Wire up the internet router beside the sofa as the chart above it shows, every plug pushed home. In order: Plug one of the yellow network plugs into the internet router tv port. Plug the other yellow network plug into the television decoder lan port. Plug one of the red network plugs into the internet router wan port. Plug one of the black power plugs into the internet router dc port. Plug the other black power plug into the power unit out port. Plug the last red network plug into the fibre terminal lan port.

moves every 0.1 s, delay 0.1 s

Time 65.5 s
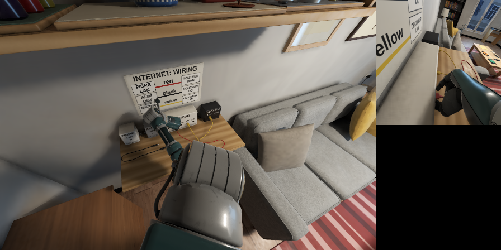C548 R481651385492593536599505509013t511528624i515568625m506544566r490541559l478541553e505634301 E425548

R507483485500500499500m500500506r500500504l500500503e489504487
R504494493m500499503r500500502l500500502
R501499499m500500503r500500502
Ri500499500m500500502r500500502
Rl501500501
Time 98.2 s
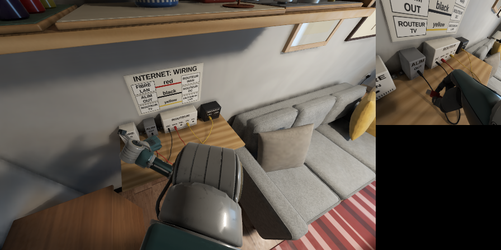C548 R448650344473593526570500571001t515535624i516558625m507544564r491541557l479540552e515640285 E425548

R448507497499521499500e424488488
R458514500500519499500
R468518503500516500500t504522491i504478490r500501499
R477519505500513500500t504525490i505476489
R484516505500510501500
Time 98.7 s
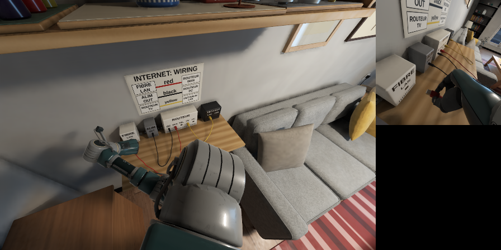C548 R425654344484593533590500543002t515535624i516559625m507545563r490542556l478541551e481634281 E425548

R491509502t504524490
R498503500500502501500t504522492i504478491
R501499499t503515495i503485494r500501500
Rt502511497i501489496l500501499
hold
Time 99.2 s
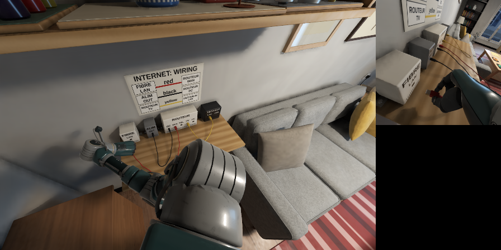C548 R420659346487593534594501534002t516535624i519559626m507545563r490543556l478541551e475631281 E425548

Rt503511497
Rt503512496
R502498499
hold
R502499499
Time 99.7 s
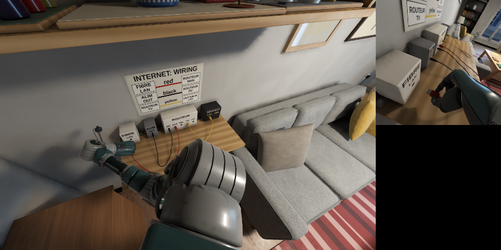C548 R420659346487593534594501534003t517534625i516559625m507545563r490543556l478542550e475631281 E425548

hold
hold
hold
R497499509499499500500t500511496l500500501
R494499518498497501500
R492498522498497502500
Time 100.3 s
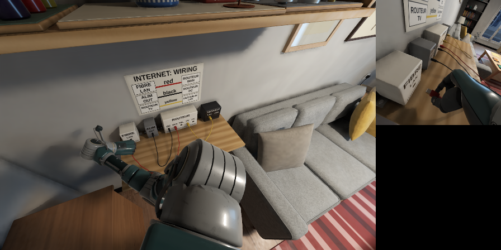C548 R420659349487594533594501535003t517534624i516559625m507545563r490543556l478542551e474631282 E425548

R494499517498497502500
R497498509
R500499502
hold
hold
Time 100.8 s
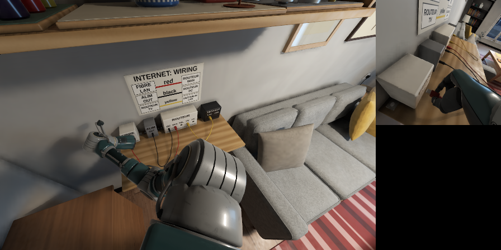C548 R417659354484594530593504538003t516534624i516559625m507545563r490543556l478542551e472629287 E425548

hold
R500499501
R500498504
R499498505
R499499505
R499499504
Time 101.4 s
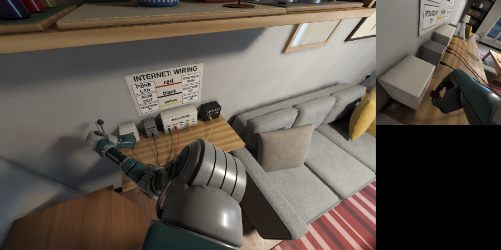C548 R417658356484594530593504538003t516534624i516559625m507545563r490543556l478542551e471628288 E425548

R499499503
R499499502
Rt502514496i502486495
Rt503516495i503483493
Rt504518494i504481492
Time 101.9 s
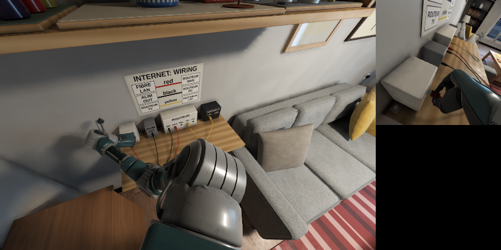C548 R416658358484594530593504537003t515534624i516559625m507545563r490543556l478542551e470627289 E425548

Rt504520493i504478491
Rt504528488i505472486
R499499500500501501500t504529488i504470485
R497499502500504501500
R495499504500508500500
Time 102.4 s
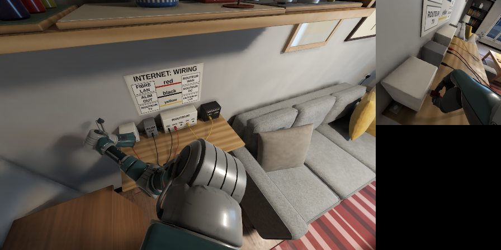C548 R416658358484594530593504537002t515535624i517559625m507545563r490543556l478542551e470627289 E425548

R493499507501511500500
R493499508501512500500
R492498510501511501500
R492498512500508501500t508527488i506470485
R492499512500504501500t507528487
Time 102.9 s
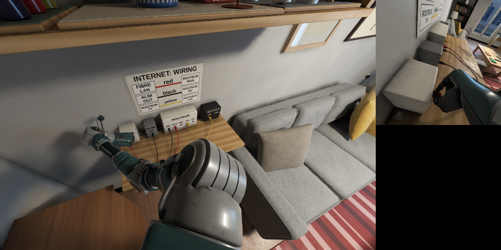C548 R414658360489594532597503522001t512537624i516560625m507545563r490543556l478542551e462621293 E425548

R494499510501501501500
hold
hold
Rt511524489
R497499503t509518493i505475490
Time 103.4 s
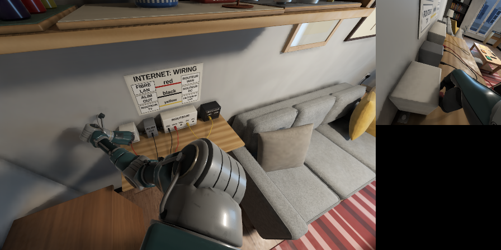C548 R413658363491594532599504516000t507540622i515562626m507545563r490543556l478542551e459618295 E425548

R497499502t503506498i501491497
R498499500t500499500i500501500
R498499499501500501500t500498500
R500499498t500497500i500500499
Rt500497500i500500499
R501496496t501492501i500502499m500500502r500499501l500499501
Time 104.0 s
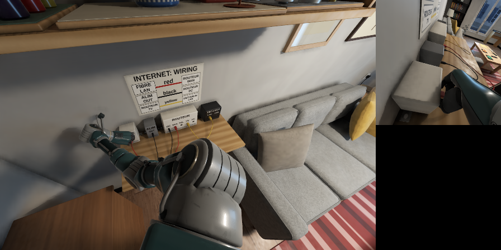C548 R413658362491594533599504516003t507538622i515567626m507545563r490543556l478542551e460618293 E425548

R502486493t504488502i500506500r500500503l501498504
R506474487500499500500t506489502i500506499m500499507r500499504l500499503
R514467477501494500500t506492502i501503500m499500506r500497505l501498505e509514477
R524467468501488499500t504496501i500499500m499500506r500498506l500500503e515522460
R534472463501481499500m500499505r500500504l500500503e528529456
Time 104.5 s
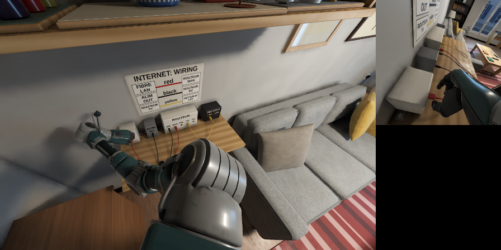C548 R417648355488594533598505521019t513525624i515573625m506544569r490541561l478540556e463622288 E425548

R539476464501476499500m500499504r500500503l500500502
R540481467502474498500t501500500i500498500m500500502r500500502
R538483470502474498500m500500501e553524486
R533485473502476498500l501500501e550518492
R529486476501479499500m500500501e545513496
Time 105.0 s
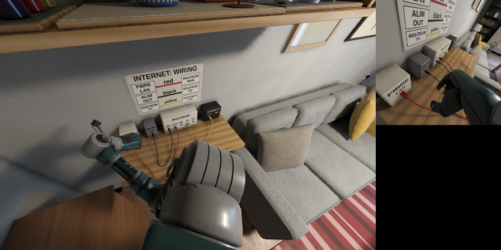C548 R434637339477593528580502559018t515524624i515570626m506543574r490541565l478540558e483636273 E425548

R523489480501483499500e536508497
R518492484501486499500l500499501
R511495490
R505497495500497500500
hold
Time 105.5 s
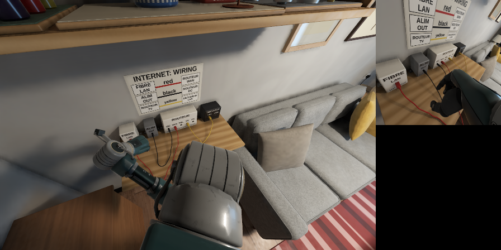C548 R442634332472593523564500577018t515524624i515570626m506543574r490541566l479539560e499640271 E425548

R500500499
hold
hold
hold
hold
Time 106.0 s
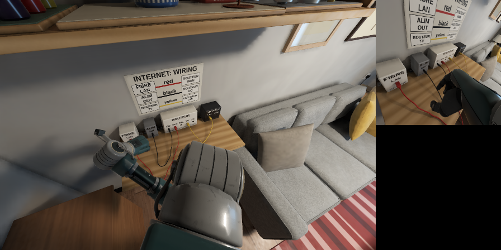C548 R443634331472593523564500577018t515524624i515570626m506543574r490541566l478539560e500640271 E425548

hold
hold
hold
hold
hold
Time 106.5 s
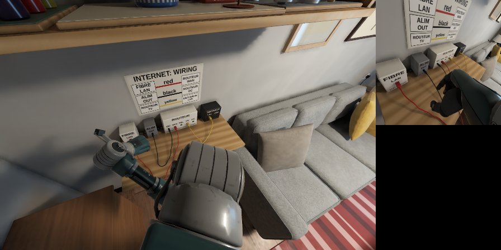C548 R443634331472593523564500577018t515524624i515570626m506543574r490541566l478539560e500640271 E425548

done
